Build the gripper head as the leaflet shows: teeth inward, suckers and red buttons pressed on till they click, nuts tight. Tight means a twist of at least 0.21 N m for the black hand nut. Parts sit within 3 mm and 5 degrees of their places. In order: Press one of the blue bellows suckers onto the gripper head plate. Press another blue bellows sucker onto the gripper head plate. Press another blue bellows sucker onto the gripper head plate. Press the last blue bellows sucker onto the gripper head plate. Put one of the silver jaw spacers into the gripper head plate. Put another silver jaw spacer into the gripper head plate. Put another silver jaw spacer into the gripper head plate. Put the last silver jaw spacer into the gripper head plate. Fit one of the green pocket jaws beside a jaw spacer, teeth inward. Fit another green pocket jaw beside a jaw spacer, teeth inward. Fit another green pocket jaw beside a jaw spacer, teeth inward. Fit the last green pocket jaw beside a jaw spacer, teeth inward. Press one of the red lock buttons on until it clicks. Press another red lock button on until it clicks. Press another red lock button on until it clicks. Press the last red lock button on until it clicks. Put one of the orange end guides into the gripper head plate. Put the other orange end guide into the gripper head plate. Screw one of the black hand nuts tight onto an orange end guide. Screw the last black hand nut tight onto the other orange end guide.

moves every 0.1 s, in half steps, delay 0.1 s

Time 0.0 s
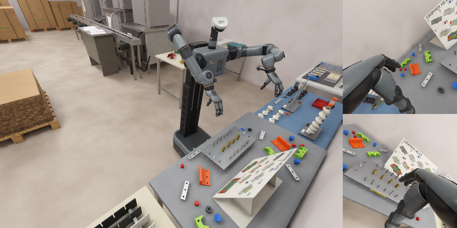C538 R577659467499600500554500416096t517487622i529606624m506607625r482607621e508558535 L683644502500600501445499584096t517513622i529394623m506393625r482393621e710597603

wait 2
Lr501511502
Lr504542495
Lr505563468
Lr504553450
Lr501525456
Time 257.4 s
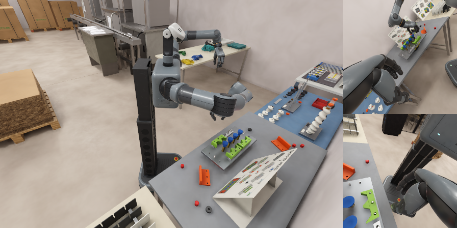C538 R581668449513598483402516513027t517526623i526569624m506569624r487541566e556598387 L603625585500600500470500595047t517485624i526422624m506422625r487460566e511582615

R454490397500474500500i500502500r500499501
R458492393500476498500m500504501
R462494393500476498500
R466496393500476500500t500499500
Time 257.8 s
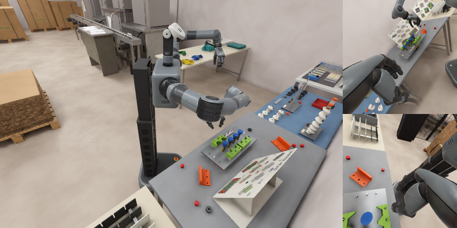C538 R573666427518597487402518494032t517522623i526571624m506571625r487540567e536594375 L603625585500600500470500595047t517485624i526422624m506422625r487460566e511582615

R472496393500478500500
R476498389500478500500
R480500390500478498500
R483502388500478498500
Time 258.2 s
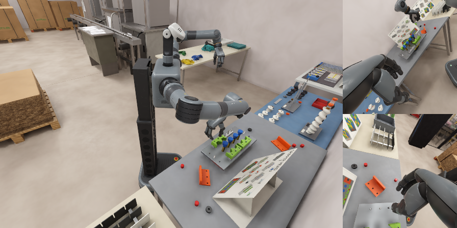C538 R568665404521597491404519478032t517522623i526571624m506571625r487540567e515590370 L603625585500600500470500595047t517485624i526422624m506422625r487460566e511582615

R485504388500480498500
R489504388500480498500
R493506388500480498500
R495508388500482500500e450500505
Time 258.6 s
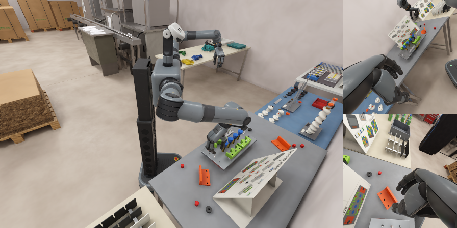C538 R565666378524597496410521463032t517522623i526571624m506571625r487540567e499587370 L602625585500600500470500595047t517485624i526422624m506422625r487460566e511582615

R497508388500482500500e462502505
R499508388500482498500
R499512388500482498500
R501512388500482498500
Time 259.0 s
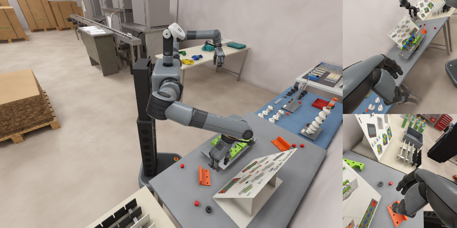C538 R565669354525597501416522451032t517522623i526571624m506571625r487540567e493587371 L602625585500600500470500595047t517485624i526422624m506422625r487460566e511582615

R505514388500482498500
R505516388502484498500
R506520390502484498500
R507522388500484498500
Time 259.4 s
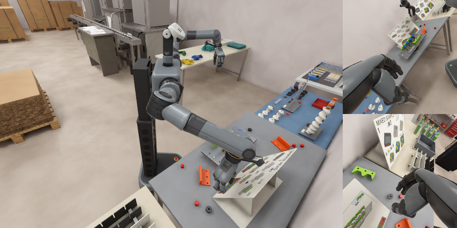C538 R566672334525597505422524443032t517522623i526571624m506571625r487540567e495588371 L603625585500600500470500595047t517485624i526422624m506422625r487460566e511582615

R506526390500484498500
R508528392500484498500
R508536394500484498500
R510542396500484498500
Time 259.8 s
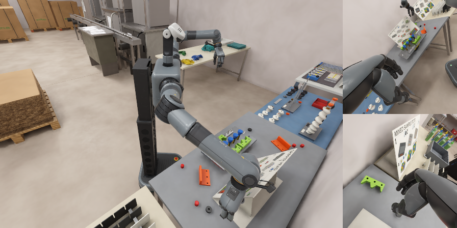C538 R568679308525596511430525433032t517522623i526571624m506571625r487540567e505591369 L602625585500600500470500595047t517485624i526422624m506422625r487460566e511582615

R508554404498486498500
R508566416498488498500e574552496
R507584440498492498500
R507592466
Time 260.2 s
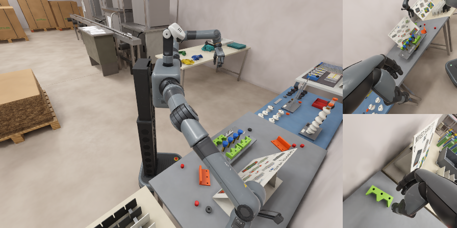C538 R569692294525596513436526428032t517522623i526571624m506571625r487540567e520603368 L603625585500600500470500595047t517485624i526422624m506422625r487460566e511582615

R500592486498498498500
R502578496
R502562500
R500546500
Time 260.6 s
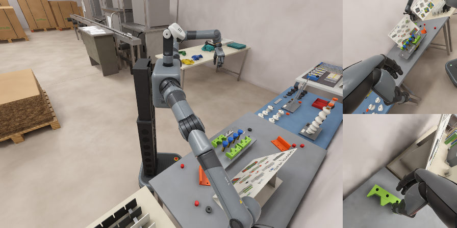C538 R569708292525596513437526427032t517522623i526571624m506571625r487540567e525615368 L602625585500600500470500595047t517485624i526422624m506422625r487460566e511582615

R500526500
hold
hold
hold
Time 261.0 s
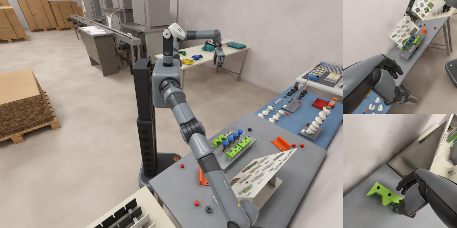C538 R569712292525596513436526427032t517522623i526571624m506571625r487540567e526618369 L603625585500600500470500595047t517485624i526422624m506422625r487460566e511582615

hold
R494504504
R490510508
R492516506
R496522502
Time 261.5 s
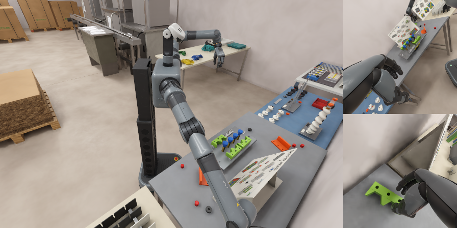C538 R568714293525596512436526427032t517522623i526571624m506571625r487540567e525618369 L603625585500600500470500595047t517485624i526422624m506422625r487460566e511582615

R500532500
R502536500
R502532500
R500522500
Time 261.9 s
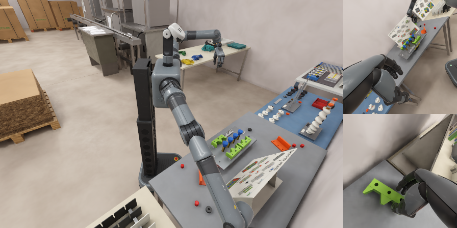C538 R568721293525596513436526427032t517522623i526571624m506571625r487540567e527625370 L603625585500600500470500595047t517485624i526422624m506422625r487460566e511582615

hold
R498502500
hold
hold
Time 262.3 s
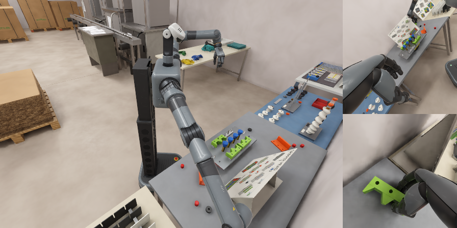C538 R568722293525596512436526427032t517522623i526571624m506571625r487540567e527626370 L603625585500600500470500595047t517485624i526422624m506422625r487460566e511582615

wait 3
R500498498
hold
R500500500
hold
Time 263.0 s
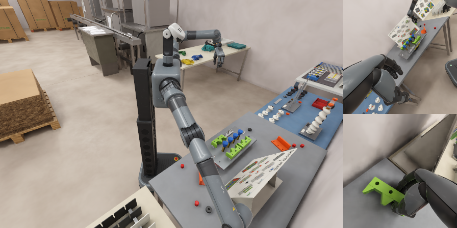C538 R568722293525596512436526427032t517522623i526571624m506571625r487540567e527626370 L603625585500600500470500595047t517485624i526422624m506422625r487460566e511582615

hold
Rt500504500i500496500m500495500
hold
Rt500504500i500496500m500495500
Rt500504500i500496500m500495500
Rt500501500i500496500m500499500
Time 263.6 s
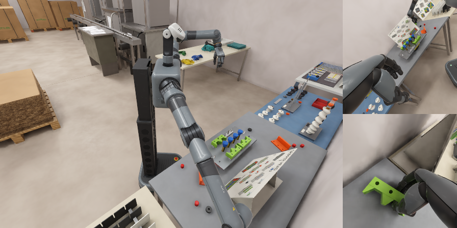C538 R568722293525596512436526427024t517526623i525567624m506566625r487540567e527626370 L603625585500600500470500595047t517485624i526422624m506422625r487460566e511582615

Rt500498500i500496500
Rt500501500i500501500m500498499
R500498500t501513497i500496499m500493498r500501498
R500492500t502525492i499490497m500488495r500500497
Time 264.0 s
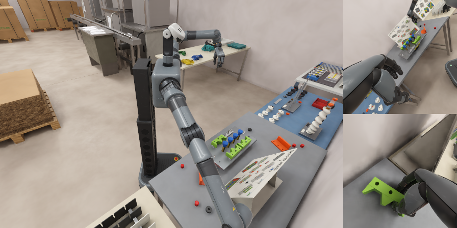C538 R568722293525596512436526427021t517527623i525565625m506565625r487540566e527626370 L603625585500600500470500595047t517485624i526422624m506422625r487460566e511582615

R500482500t503531488i499485495m500485493
R500466500t503528489m500484493r500500497
R498448502t503527490i499484494r500500497
R498450502r500500497
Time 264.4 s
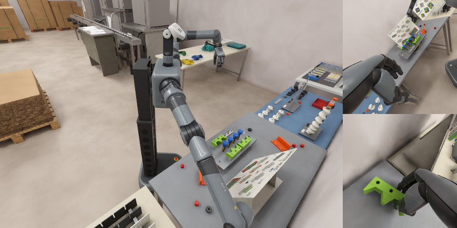C538 R568715293525596512436526427019t517530623i525565625m506565624r487540563e525619369 L603625585500600500470500595047t517485624i526422624m506422625r487460566e511582615

Rr500500497
R500494500500500500500r500500497
hold
Rr500501498
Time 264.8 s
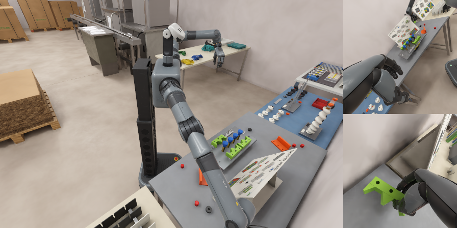C538 R568712293525596512436526427019t517529623i525565624m506564624r487540559e525616368 L603625585500600500470500595047t517485624i526422624m506422625r487460566e511582615

R500484500
R500458502
R498430502r500501499
R498410502
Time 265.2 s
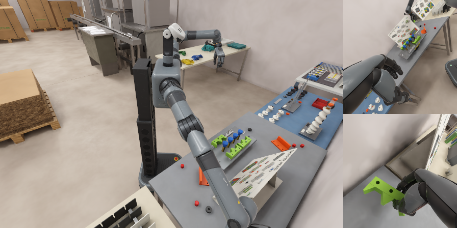C538 R568704293525596512436526427019t517529623i525565624m506564624r487541558e522610368 L603625585500600500470500595047t517485624i526422624m506422625r487460566e511582615

R498396500
R498390500
R498390504
R500390506
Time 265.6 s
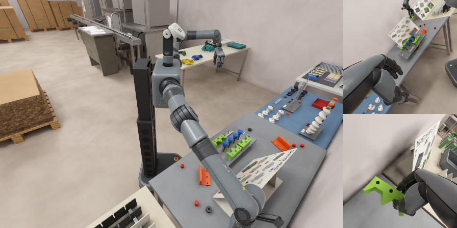C538 R568681293525596512436526427019t517529623i525565624m506564624r487542557e514598368 L603625585500600500470500595047t517485624i526422624m506422625r487460566e511582615

R502392516500504500500
R507398534500510500500
R515408554500516500500
R520420570500520502500
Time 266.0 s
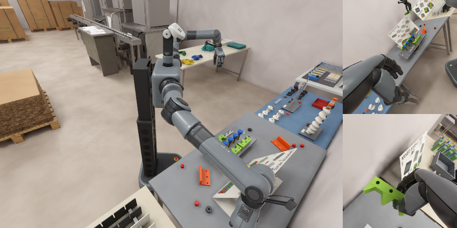C538 R569660300526596509432525432019t517529623i525565624m506564624r487542557e506591369 L602625585500600500470500595047t517485624i526422624m506422625r487460566e511582615

R524434585500524502500
R528448595500526502500
R528462603500528502500
R530470605502530502500
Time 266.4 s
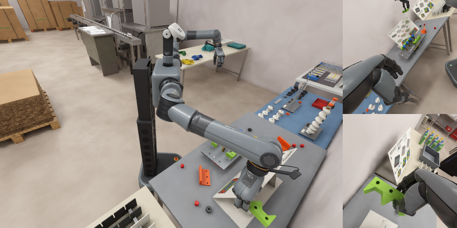C538 R574648319527596503420524445019t517529623i525564624m506564624r487542557e502588370 L603625585500600500470500595047t517485624i526422624m506422625r487460566e511582615

R532478607502530502500
R532486609500530502500
R532492609500530502500
R532496611502530502500
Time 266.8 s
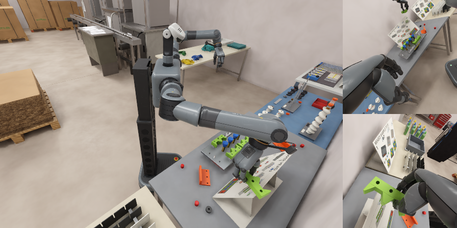C538 R581644341527596496410523464019t517529623i525564624m506564624r487542557e505588370 L603625585500600500470500595047t517485624i526422624m506422625r487460566e511582615

R532500611502530502500
R532506611500530502500e548498503
R534508611500532502500
R534508611502532502500
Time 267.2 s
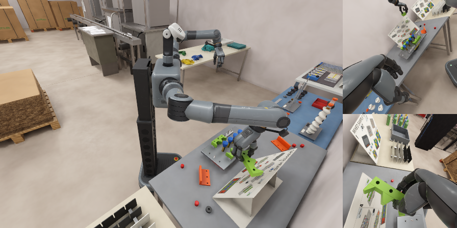C538 R587644364525596489404523486019t517529623i525564624m506564624r487542557e515588370 L603625585500600500470500595047t517485624i526422624m506422625r487460566e511582615

R532516609502530504500
R532516609502530502500
R532518609502530502500
R532520609502530502500
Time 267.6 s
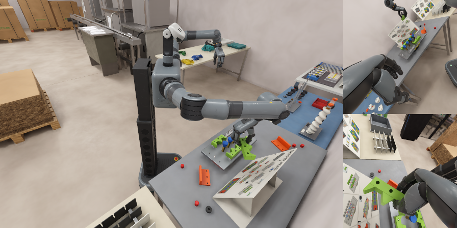C538 R593648386520597485403521508019t517529623i525564624m506564624r487542557e527589372 L603625585500600500470500595047t517485624i526422624m506422625r487460566e511582615

R532524609502530502500
R532526607500530502500e567508528
R532528607502530502500e567508532
R530530607502530502500
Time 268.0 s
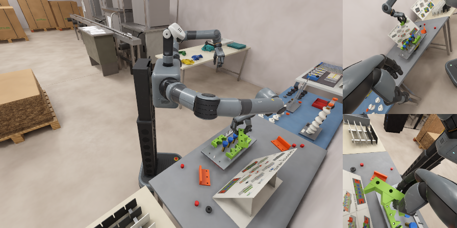C538 R601653411514597480407520532019t517529623i525564624m506564624r487542557e541591378 L603625585500600500470500595047t517485624i526422624m506422625r487460566e511582615

R530534607502530502500
R530536605502530502500
R530540603502530502500
R530542603502528502500
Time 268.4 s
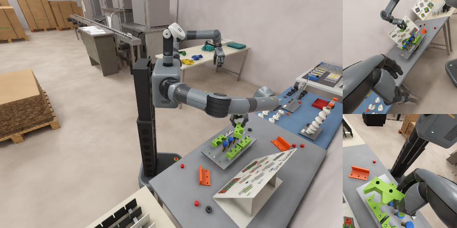C538 R606660430509597478415519549019t517529623i525564624m506564624r487542557e555596386 L603625585500600500470500595047t517485624i526422624m506422625r487460566e511582615

R530546601502528500500
R528550599504528500500
R526556595504526500500
R524564589502524502500
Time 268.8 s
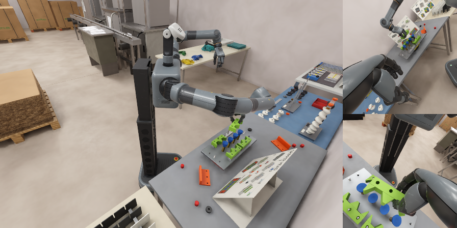C538 R612670451503597477426518565019t517529623i525564624m506564624r487542557e565603396 L603625585500600500470500595047t517485624i526422624m506422625r487460566e511582615

R520568574502522502500e535536549
R515566554502516500500
R509560532502510498500
R504552516t502527490m500484493r500501499
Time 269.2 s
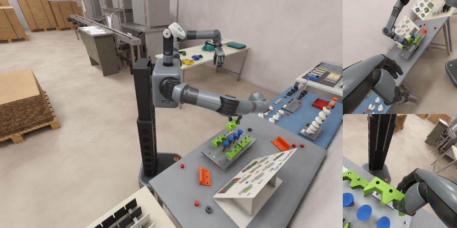C538 R615684462500597477434517573019t517529623i525564624m506564624r487542557e571610405 L603626585500600500470500595047t517485624i526422624m506422625r487460566e511581615

R500536506
hold
hold
hold
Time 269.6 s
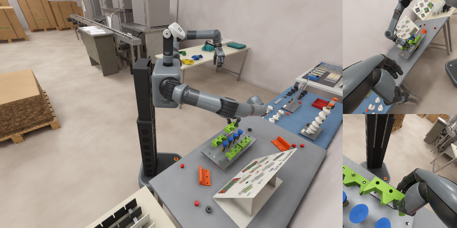C538 R615689463500598478435517574018t517529623i525564624m506564624r486543556e571613406 L603625585500600500470500595047t517485624i526422624m506422625r487460566e511581615

R500512500502502504500
R500524500502502506500
R500524500
R500516502500500502500
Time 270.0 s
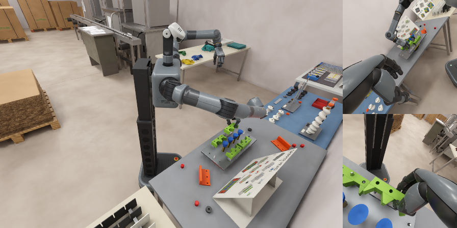C538 R615693463497598479435514574018t517529623i525564624m506564624r486543556e572615407 L603625585500600500470500595047t517485624i526422624m506422625r487460566e511581615

R500512500
R498510500
R498506500
hold
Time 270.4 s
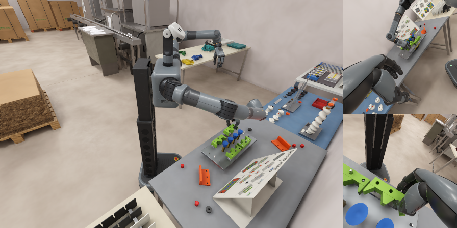C538 R615695463497598479435514574018t517529623i525564624m506564624r486543556e572617408 L603625585500600500470500595047t517485624i526422624m506422625r487460566e511581615

R500500500
hold
R500502500
R500514500
R500526500
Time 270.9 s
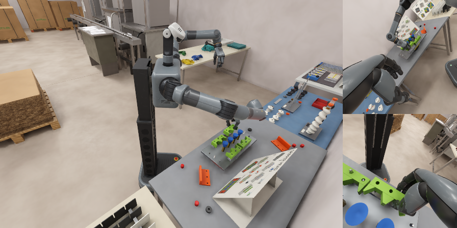C538 R615697463497598479435514574018t517529623i525564624m506564624r486543556e572618408 L602625585500600500470500595047t517485624i526422624m506422625r487460566e511581615

R500532500
R500530500
R500524500
R498518500
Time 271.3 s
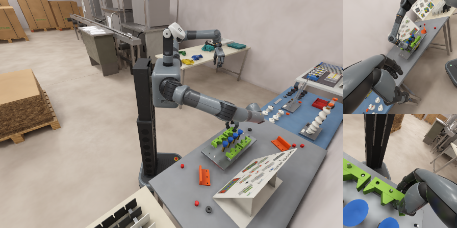C538 R615702463497598479435514574018t517529623i525564624m506564624r486543556e572621410 L603625585500600500470500595047t517485624i526422624m506422625r487460566e511581615

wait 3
R500506498t502521493i499489496m500488495
Rt501507498i500496499m500496498
Rt500499500i500501500m500501500
Rt500499500
